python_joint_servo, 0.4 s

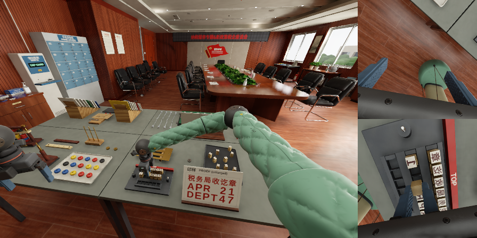R joints 86 26 -109 103 -99 70 14, 698 13 69, 0 0 -100, 91 -41 -1, 19. L joints 105 78 -105 125 -88 87 -133, 593 432 293, 0 0 -100, 0 -100 0, 110. Torso joints 749. Camera 150 -21 735, 84 -25 -48, -28 -96 1
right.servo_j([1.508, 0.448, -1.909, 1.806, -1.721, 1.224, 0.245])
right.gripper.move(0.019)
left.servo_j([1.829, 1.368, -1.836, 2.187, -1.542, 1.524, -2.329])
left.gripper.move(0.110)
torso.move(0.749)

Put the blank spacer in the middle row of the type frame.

right.servo_j([1.476, 0.439, -1.921, 1.784, -1.752, 1.203, 0.246])
right.gripper.move(0.000)
